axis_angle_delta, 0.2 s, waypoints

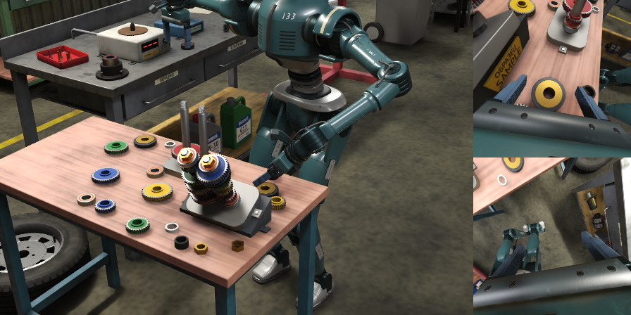R 279 -348 302, -1 0 -100, 0 -100 0, 110. L 473 297 69, 24 -68 -69, -94 -33 0, 96. Base. Camera 1636 1449 985, -60 -66 -46, -73 68 -2

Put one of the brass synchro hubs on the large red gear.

right position: 0.0 0.0 0.0
left position: -0.2 1.3 -0.1; rotation: 0.88 0.41 0.25 0.1
base: 0.0 0.0 0.0
